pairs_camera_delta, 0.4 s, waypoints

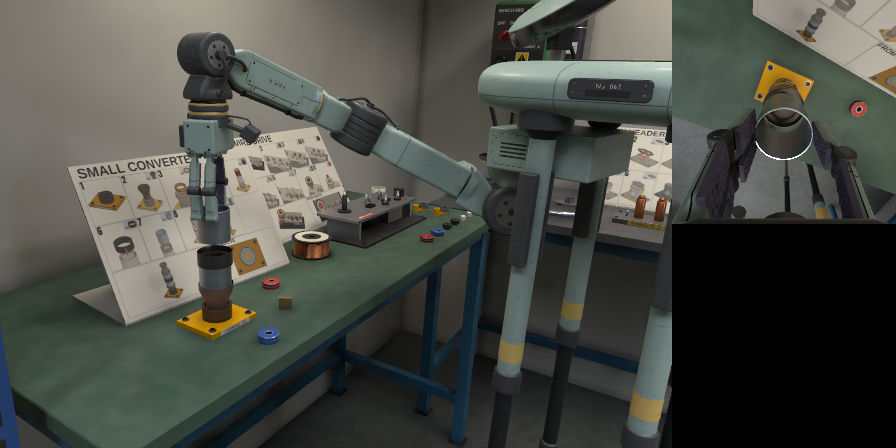R -210 -31 911, -2 96 28, 20 -27 94, 55. Base. Camera 449, 3 -96 -28

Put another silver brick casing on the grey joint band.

position x=-1 y=+11 z=+4 rotation rx=-0.1 ry=+0.0 rz=+0.0 grip=-10 | base forward=+0 left=+0 turn_left=+0.0
